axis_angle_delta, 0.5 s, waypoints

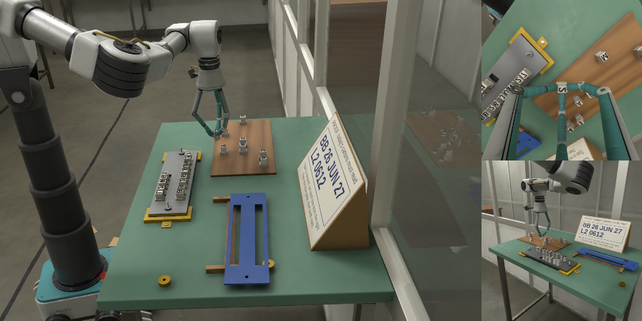R 532 -116 85, 1 -2 -100, 100 8 1, 11, tips 0 -14 198, 13 8 199, -6 4 196. Base. Camera 382 -1311 680, 16 85 -50, 98 -21 -5

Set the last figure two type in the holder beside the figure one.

position: -8.3 -5.4 0.0; rotation: -0.01 0.03 1.00 70.7; gripper: 0.0; thumb: 0.0 1.3 -0.4; index: -1.5 -1.5 -0.7; middle: 0.9 -0.5 -0.4
base: 0.0 0.0 0.0
